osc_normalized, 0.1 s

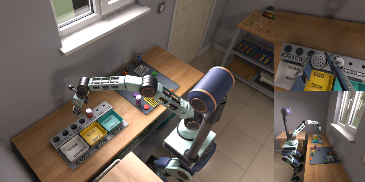R 632 405 201, 30 14 -94, 42 -91 0, 41. Base. Camera -187 792 1364, 42 -50 -76, -74 -67 4

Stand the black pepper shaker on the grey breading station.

[0.006, 0.094, -0.077, 0.002, 0.003, 0.010, 0.54, 0.000, 0.000, 0.000]
